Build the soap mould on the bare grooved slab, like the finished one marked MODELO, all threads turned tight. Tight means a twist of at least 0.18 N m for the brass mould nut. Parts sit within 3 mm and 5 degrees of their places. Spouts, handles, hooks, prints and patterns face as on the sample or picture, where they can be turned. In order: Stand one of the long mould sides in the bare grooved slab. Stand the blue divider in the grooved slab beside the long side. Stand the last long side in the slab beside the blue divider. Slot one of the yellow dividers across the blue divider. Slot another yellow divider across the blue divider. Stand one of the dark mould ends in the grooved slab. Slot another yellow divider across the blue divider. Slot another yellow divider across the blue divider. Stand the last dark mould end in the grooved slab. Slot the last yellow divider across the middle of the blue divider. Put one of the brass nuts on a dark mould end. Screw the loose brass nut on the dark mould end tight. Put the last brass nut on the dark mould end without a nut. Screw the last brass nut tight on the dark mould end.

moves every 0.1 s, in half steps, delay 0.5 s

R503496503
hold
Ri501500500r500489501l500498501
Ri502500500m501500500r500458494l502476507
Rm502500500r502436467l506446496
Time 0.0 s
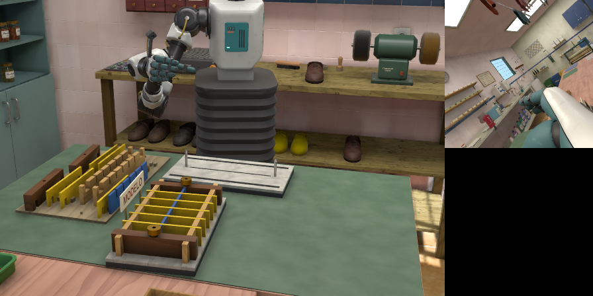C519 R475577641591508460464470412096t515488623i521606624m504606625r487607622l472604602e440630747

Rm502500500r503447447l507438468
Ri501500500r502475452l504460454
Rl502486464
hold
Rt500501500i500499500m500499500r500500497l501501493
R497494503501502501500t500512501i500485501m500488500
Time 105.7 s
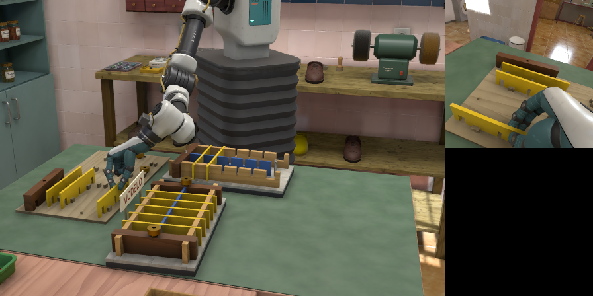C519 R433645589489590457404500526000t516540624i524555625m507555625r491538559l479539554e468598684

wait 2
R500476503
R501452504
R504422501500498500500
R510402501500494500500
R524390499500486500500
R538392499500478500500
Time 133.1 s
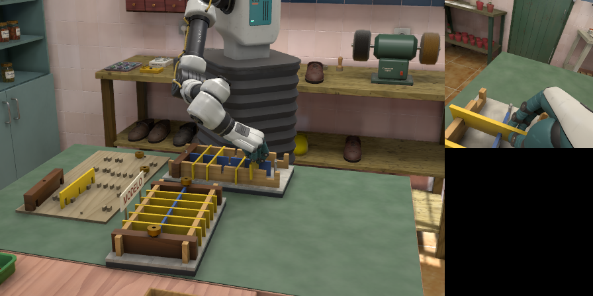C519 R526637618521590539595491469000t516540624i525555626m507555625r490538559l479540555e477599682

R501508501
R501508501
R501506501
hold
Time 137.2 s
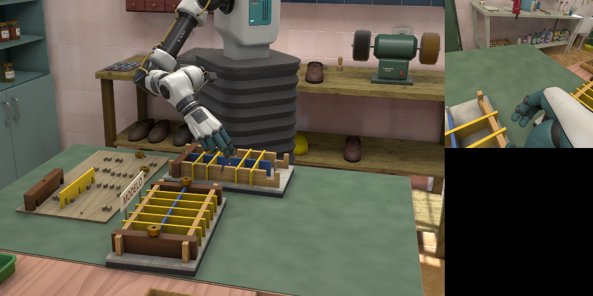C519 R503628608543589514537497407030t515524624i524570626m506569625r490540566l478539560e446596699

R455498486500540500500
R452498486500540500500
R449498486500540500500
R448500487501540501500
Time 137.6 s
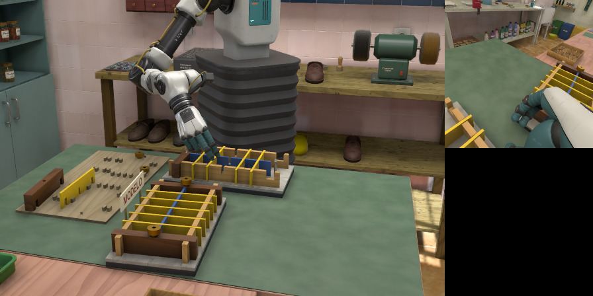C519 R495628604546589502509497400030t515524624i524570626m506569625r490540566l478539560e441595703

R444498488501540501500
R441496488500540500500
R438498488500540500500
R434500490500538500500
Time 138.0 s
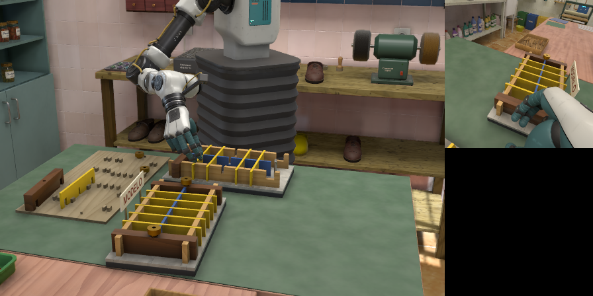C519 R485628601544589489480498402030t515524624i524570626m506569625r490540566l478539560e439595706

R431498492501540501500
R426496494501540501500
R422496495500540500500
R418498497500540500500
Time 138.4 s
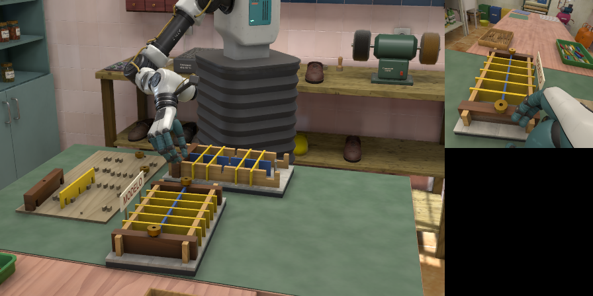C519 R472628598540589478453499412030t515524624i524570626m506569625r490540566l478539560e437593707

R414498498500540500500
R409498499501540501500
R407496502501538501500
R402496506501540501500
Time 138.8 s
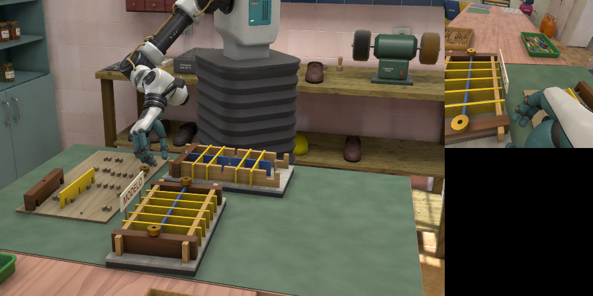C519 R457628595532589468430499429030t515524624i524570626m506569625r490540566l478539560e434590706

R400496506500540500500
R397498509500540500500
R394498512501540501500
R392502513501540501500
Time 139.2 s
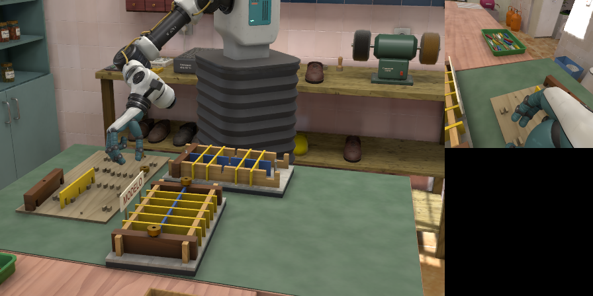C519 R438628595521589460413500451030t515524624i524570626m506569625r490540566l478539560e429585705

R395510513500538500500
R401518513500534500500
R415522514501530501500
R439522512501522501500
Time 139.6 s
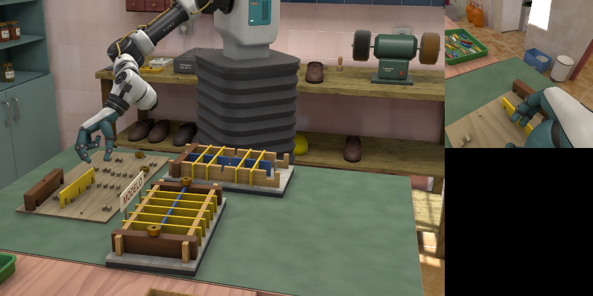C519 R416628596510589456402500478030t515524624i524570626m506569625r490540566l478539560e425578703

R466516508501514501500
R487506504
R500498503
hold
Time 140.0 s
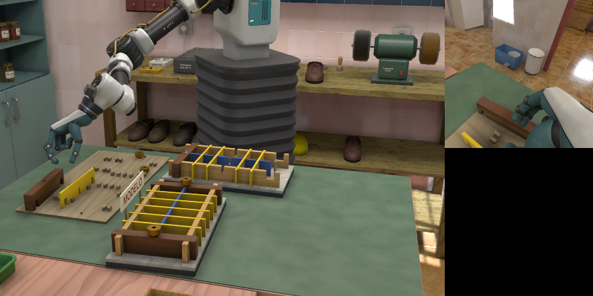C519 R393631599498590456400500505030t515524624i524570626m506569625r490540566l478539560e426578700

hold
R501508501
R503520503
R503528503
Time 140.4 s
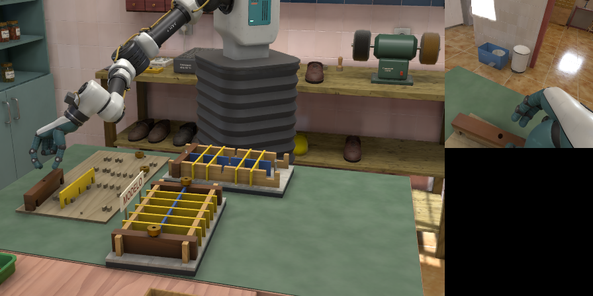C519 R384635600493590457401500517030t515524624i524570626m506569625r490540566l478539560e431581696

R503526503
R503524503
R503520503
R503514503
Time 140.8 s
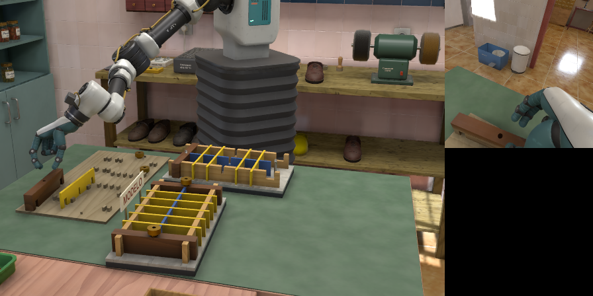C519 R384636600492590457401500517030t515524624i524570626m506569625r490540566l478539560e431581696

R503512503
hold
hold
hold
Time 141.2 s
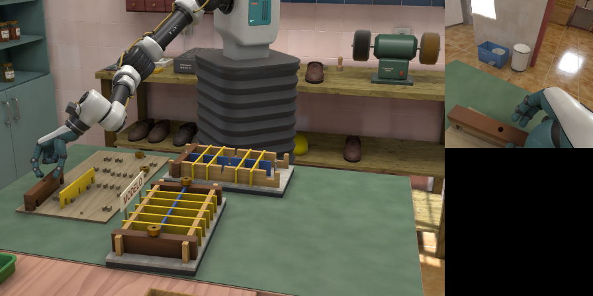C519 R384642601493590457401500517030t515524624i524570626m506569625r490540566l478539560e435585695

hold
Rt500505500i500494500m500495500
hold
Ri500494500m500495500
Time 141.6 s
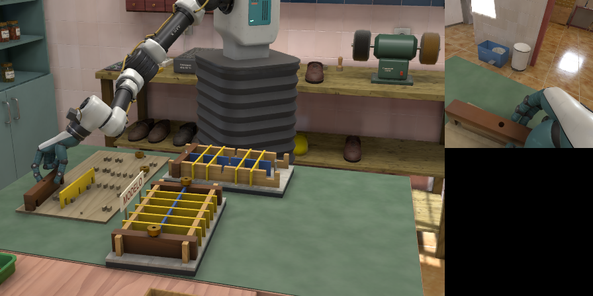C519 R384646601493590457401500517030t515524624i524570626m506569625r490540566l478539560e438587693

Rt500504500i500494500m500495500
Rt500499500i500499500m500495500
Rt500501500i500498499m500499500
Rt501511497i499494498m500497498r500500499l501500499
Rt502521493i498490496m499493496r500500497l501500497
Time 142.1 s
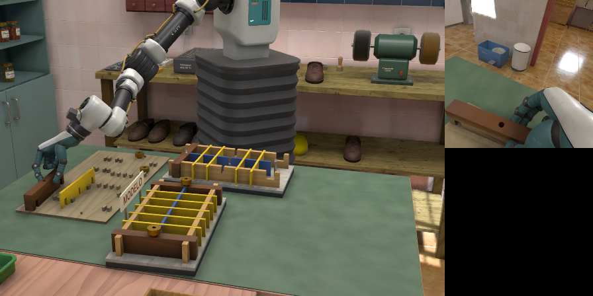C519 R384646601492590457401500517022t515528624i524565626m506565625r490540566l478539560e438586694

Rt503526491i498487496m499489495
Rr500500497
Ri498486496r500500497l501500498
Rl501500498
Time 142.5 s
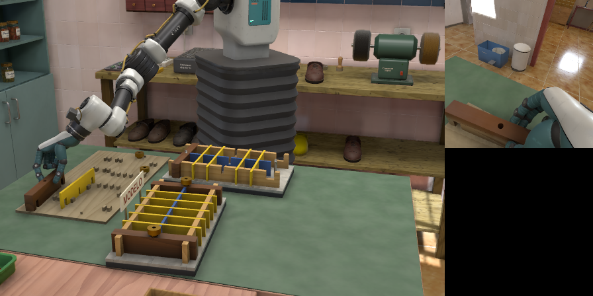C519 R384645601492590457401500517021t515526625i524563626m507563626r490540566l478539560e438586694

Rr500500497l500500498
Ri498487495r500498498l500500498
hold
hold
hold
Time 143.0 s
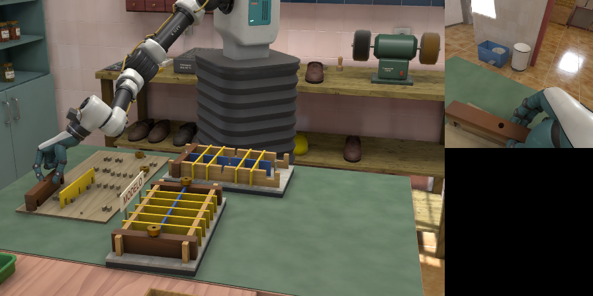C519 R384646601492590457401500517018t515529624i524562626m506563625r490540562l479539557e438586694

hold
hold
hold
hold
hold
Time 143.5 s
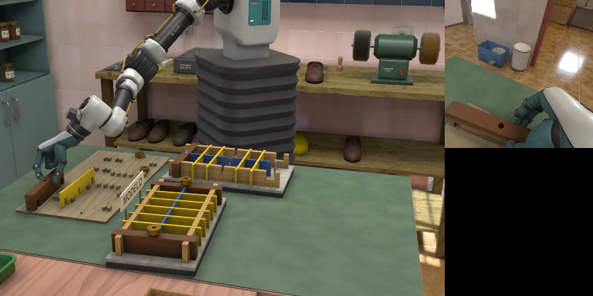C519 R384646601492590457401500517018t515529624i524562625m506562625r491538559l479539554e438586694

hold
R501476501
R501452501
R507420499497498500500
R517400497
R538394490500494500500
R558402482501490499500
R578416474501486499500
R591432469500484500500
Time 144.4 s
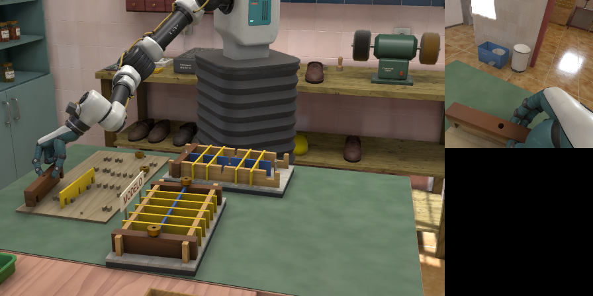C519 R384640600492590457401500517018t515529624i524562625m506562625r491538559l479539554e435585695

R602454467500482500500
R606472468500480500500
R611482467500478500500
R612488468500478500500
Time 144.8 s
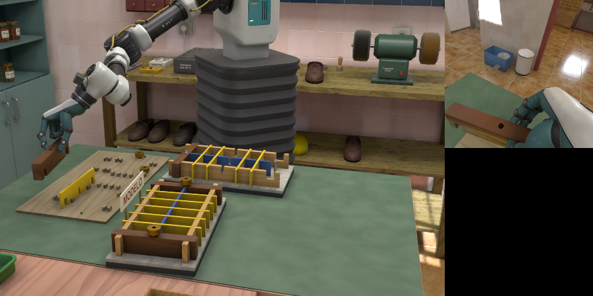C519 R393620597495590456401500512018t515529624i524562625m506562625r491538559l479539554e425573697

R612490471500478500500
R613490472497478500500
R612488474497476500500
R612488477500474500500
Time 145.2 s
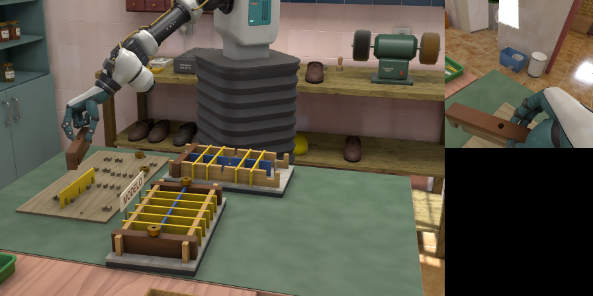C519 R414612590501590456400500498018t515529624i524562625m506562625r491538559l479539554e430578693

R610488481500474500500
R610490484499472499500
R613490487499470499500
R613488489500468500500
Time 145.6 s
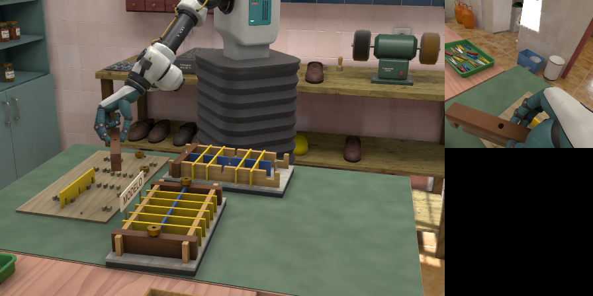C519 R437610583508590457402500482018t515529624i524562625m506562625r491538559l479539554e447589687

R613488495500466500500
R612488499499464499500
R607488504497462500500
R600488508499460499500
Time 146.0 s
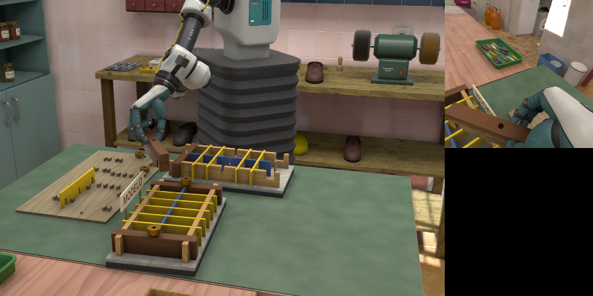C519 R461609578516590459407500463018t515529624i524562625m506562625r491538559l479539554e463595682

R590488512499460499500
R582490515500460500500
R575492519500460500500
R566490522499460499500
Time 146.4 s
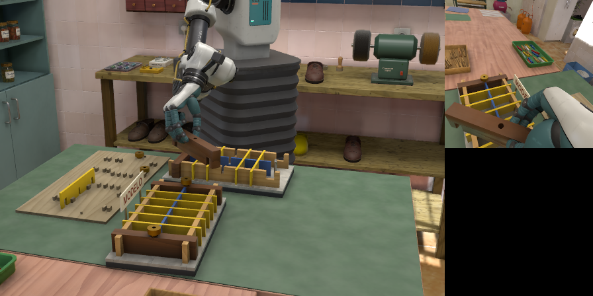C519 R485607577526590465419500441018t515529624i524562625m506562625r491538559l479539554e478598681

R558492524499460499500
R551492526500460500500
R544492527500460500500
R539492529500460500500
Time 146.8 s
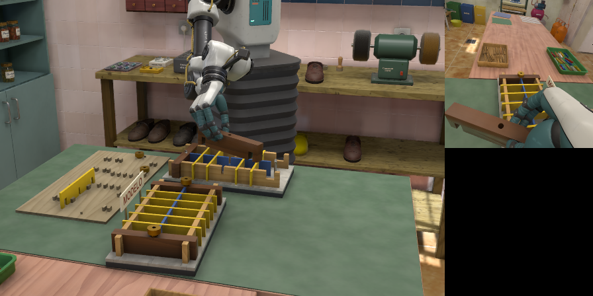C519 R504606579535590473439500420018t515529624i524562625m506562625r491538559l479539554e487600682

R534490529500460500500
R530490530500460500500
R524492530500460500500
R521492530500460497500
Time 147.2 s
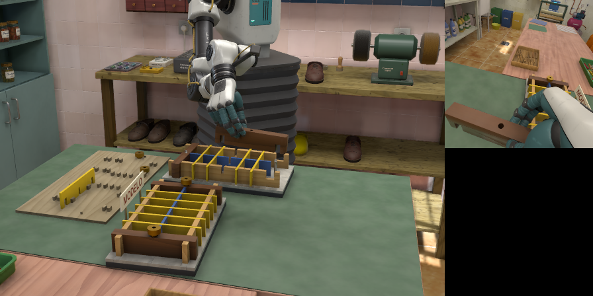C519 R516605583541590484465499406018t515529624i524562625m506562625r491538559l479539554e489601683

R518492530500460497500
R515492530500460500500
R515492530500460500500
R513492530500460500500
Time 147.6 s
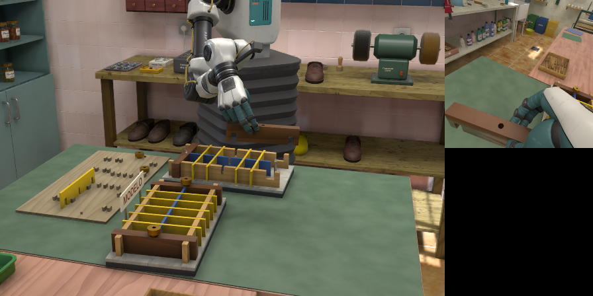C519 R523604589543590496493499400018t515529624i524562625m506562625r491538559l479539554e487601684

R513492530500460500500
R511492528500460500500
R511496528501460499500
R513498527500460500500
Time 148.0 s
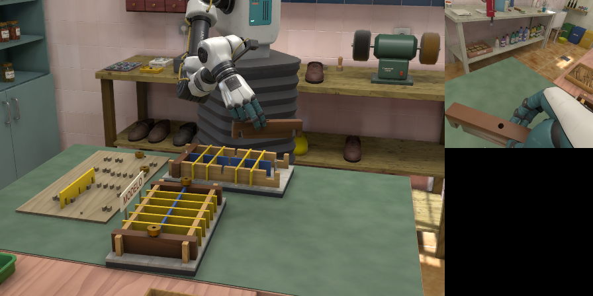C519 R526604595543590509522499402018t515529624i524562625m506562625r491538559l479539554e481600683

R514502526500460500500
R515508527500460500500
R518516527500460500500
R520524526500460500500
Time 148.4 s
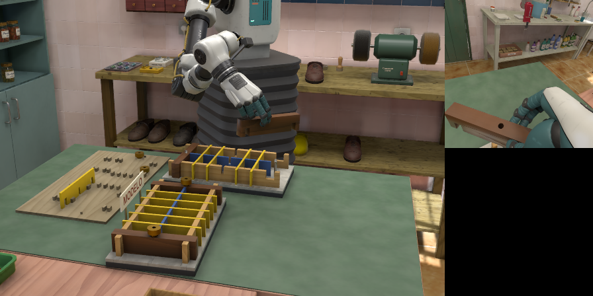C519 R529603602538590521549499413018t515529624i524562625m506562625r491538559l479539554e477598680

R524534524500462500500
R525542523500462500500
R528554523501462499500
R528560520500464500500
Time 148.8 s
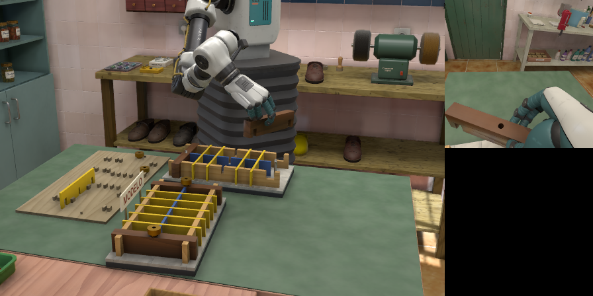C519 R531605607530590531572499431018t515529624i524562625m506562625r491538559l479539554e478596678

R523556514500474500500
R515544510500484500500
R507520504
R503504503
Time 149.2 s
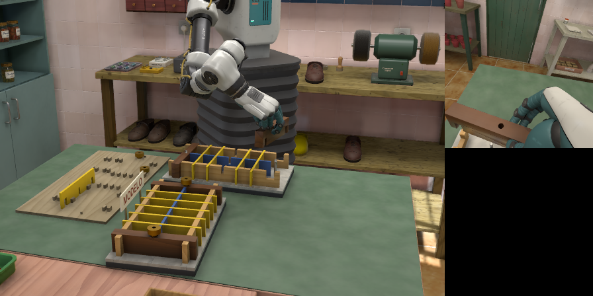C519 R536614612520590539589500454018t515529624i524562625m506562625r491538559l479539554e484595676

R501496504
R501496504
hold
R501500501503500500500
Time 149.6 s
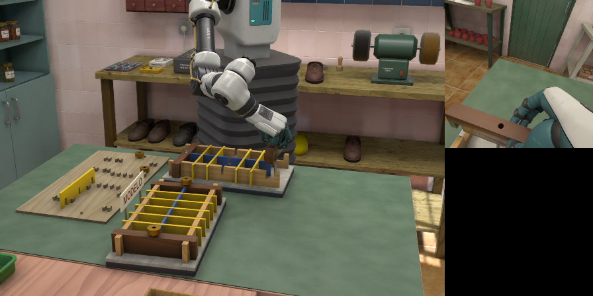C519 R539625614514590542595499470018t515529624i524562625m506562625r491538559l479539554e492595675

R500506503504500499500
R500508503504500499500
R499508501503500500500
R500508503
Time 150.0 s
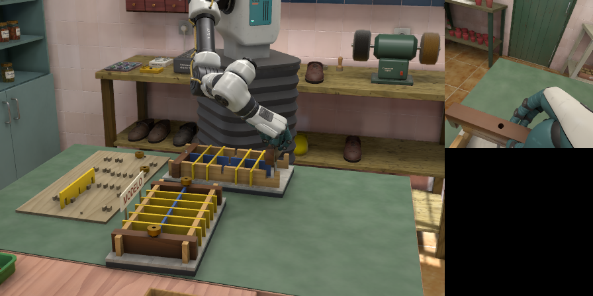C519 R539625614514590542595499470018t515529624i524562625m506562625r491538559l479539554e492595676

R500508503
R500508503
R501508501
R503508503
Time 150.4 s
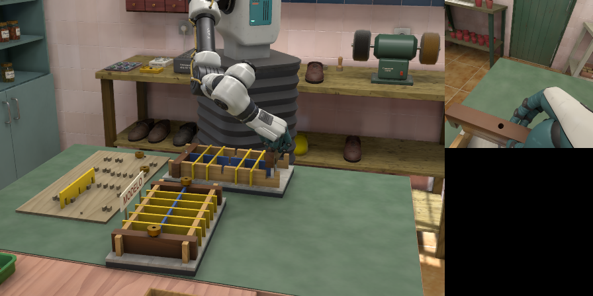C519 R539627614515588544595500470018t515529624i524562625m506562625r491538559l479539554e492594675

R501508504
R500508503
R500508503
R501506501
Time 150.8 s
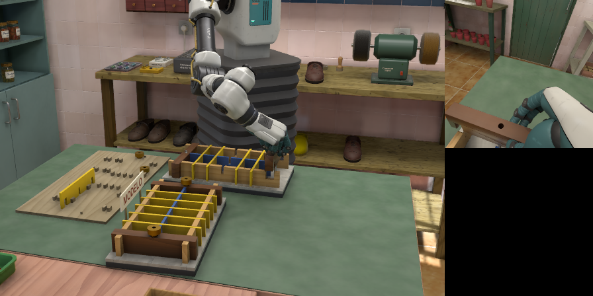C519 R539630614514588545595500470018t515529624i524562625m506562625r491538559l479539554e492594675

R501508504
R500508503
R500508503
R501506501
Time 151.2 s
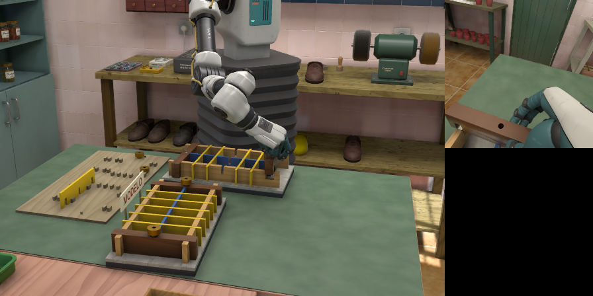C519 R539632614514588545595500470018t515529624i524562625m506562625r491538559l479539554e493595675

R500508503
R500508503
R500508503
R501506501
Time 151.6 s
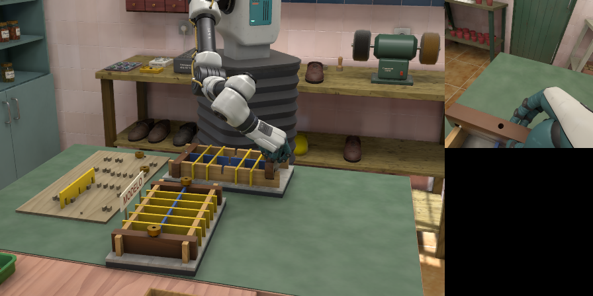C519 R539635614514588545595500470018t515529624i524562625m506562625r491538559l479539554e493595676

R500508503
R501508504
R501508504
R500508503
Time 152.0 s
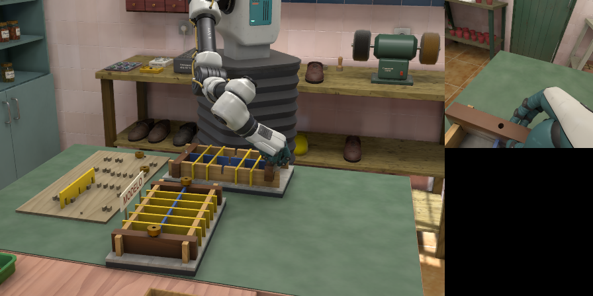C519 R539637614514588545595500470018t515529624i524562625m506562625r491538559l479539554e493595676

R501508501
R501506501
hold
hold
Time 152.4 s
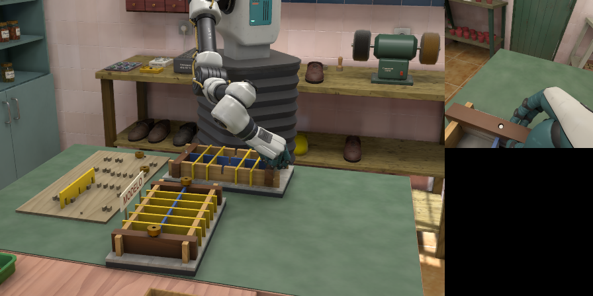C519 R539640614514588545595500470018t515529624i524562625m506562625r491538559l479539554e494595676

R501496504t503522493i498488496m500491496
Rt501510497i499495498m500496498
Rt500499500i500501500m500501500
Rt500497500i500503500m500503500
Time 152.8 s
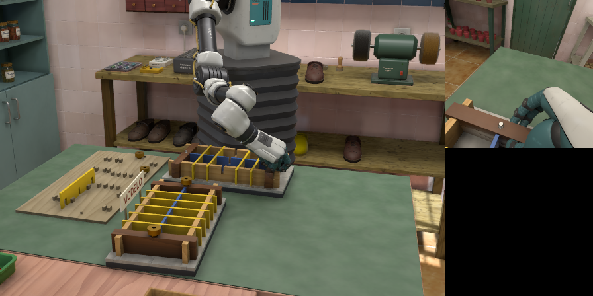C519 R539642614514588545595500470018t515529624i524562625m506562625r491538559l479539554e494595675

Rt500496500i500504500m500504500
Rt500495500i500507500m500506500r500500502l500500502
Rt501497500i500505500m500504500r500501504l500500503
Rt501499500r500500503l500500503
Rl500500503
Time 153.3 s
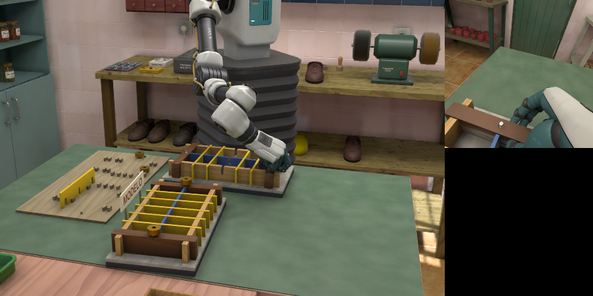C519 R539642614514588545595500470020t515528624i523563625m506563625r491538559l479539554e494595676

Rr499501503
Rl500500502
Rl500500502
hold
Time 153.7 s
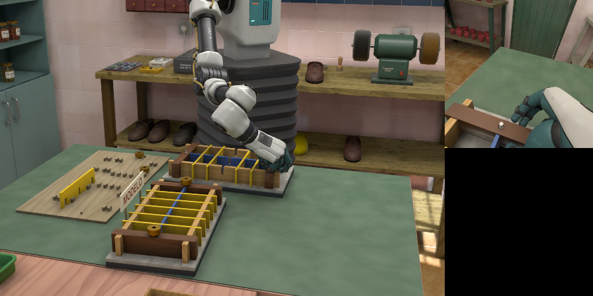C519 R539642614514588545595500470030t514523624i523569625m506569625r491538561l479539555e494595676

Rt500501500i500498500m500498500r500501501
R500482503t500509500i500495500m500496500
R500462503
R489450500500508500500t500503500i500495500m500496500
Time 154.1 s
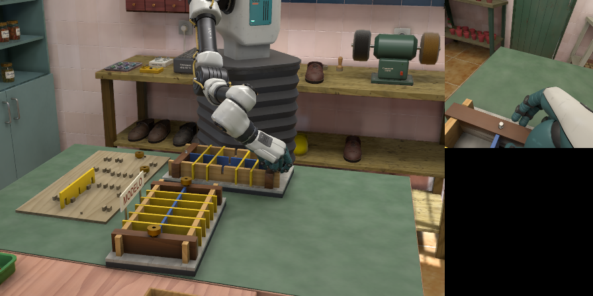C519 R539642614514588545595500470031t515524624i523570625m506569625r490539565l479539559e494595676

R472450500500518500500t500497500i500495500m500496500
R453462498501528501500m500496500
R442476498501536501500t500505499i500498499m500499499
R436486498500540500500t500501500i501500500m500500501
R439490498500540500500t500504500i500499500m500499500
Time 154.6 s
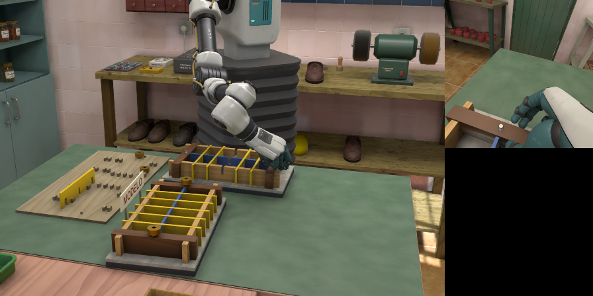C519 R539639614514588544595500470022t515529624i523566625m506566625r490540566l478539560e494595676

R441492500500540500500t500501500m500499500
R442494498500540500500t501512497i499494498m500494497r500500498l501500498
R439496498500540500500t500501500i500499500m500499500r501500500l501500500
R439496498500540500500t501508498i499496499m500496499r500500499l500500499
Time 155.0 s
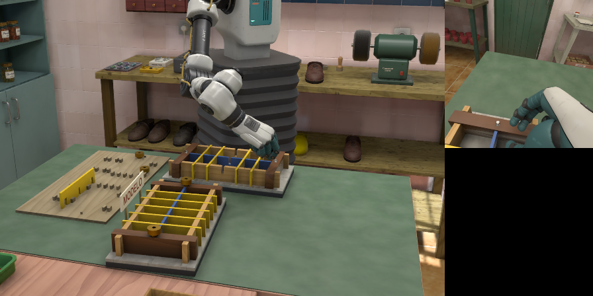C519 R531631613522588541588501452019t515528624i523561625m506562625r490540566l478539560e482598680

R439498498501542501500t499495502i500503501m500502502
R439498498501542501500t499497501r499500501l500500501
R439498498500540500500r500500501
R442498498500540500500
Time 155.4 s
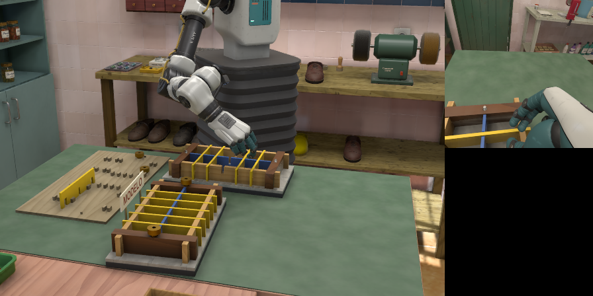C519 R518630612533588533570501429012t515533623i523559625m506561624r490540566l479539559e464600689

R442498498500540500500
R442498498501540501500
R442498498501540501500
R443498497500540500500
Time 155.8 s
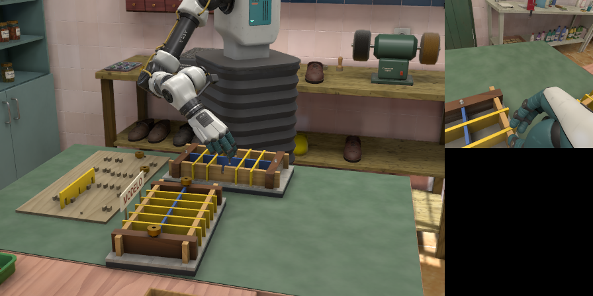C519 R505630611541589523546501411010t515534624i523559625m506560625r490540565l478539559e448597697

R442498498499542501500
R443496497501540501500
R445498498501540501500
R443498497500540500500
